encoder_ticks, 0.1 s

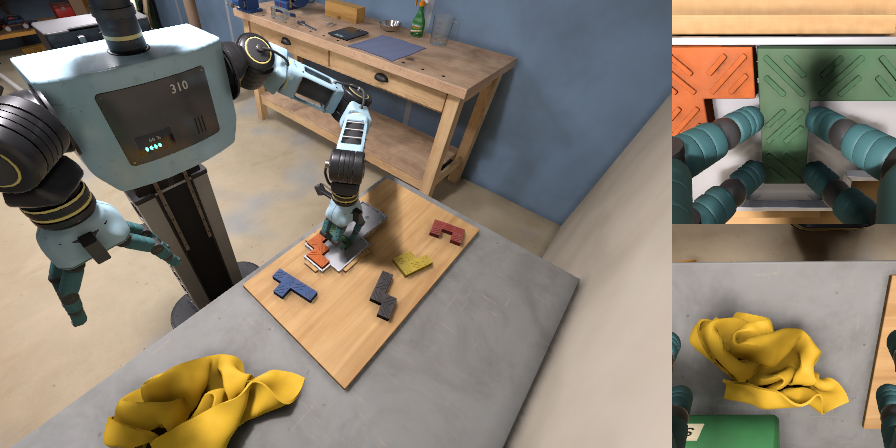R joints -14 134 29 129 -50 71 140, 351 -214 247, 0 0 -100, 0 100 0, 112, tips 19 -66 131, 19 66 131, -19 66 131, -19 -66 131. L joints 44 53 -58 117 -116 96 144, 407 206 36, 0 0 -100, 1 100 0, 22, tips 19 19 130, 19 -19 130, -19 -19 131, -19 19 130. Torso joints 722. Base. Camera 734 -195 634, -45 52 -73, 73 68 3
1891,3571,2383,3520,1478,2858,3636,112,19,-66,131,19,66,131,-19,66,131,-19,-66,131,2554,2649,1392,3379,730,3139,3691,22,19,19,130,19,-19,130,-19,-19,131,-19,19,130,722,0,0,2048

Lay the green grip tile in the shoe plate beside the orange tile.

1892,3571,2383,3520,1478,2858,3636,112,19,-66,131,19,66,131,-19,66,131,-19,-66,131,2552,2648,1390,3378,727,3136,3692,7,19,13,128,19,-9,127,-19,-8,127,-19,8,127,722,0,0,2048
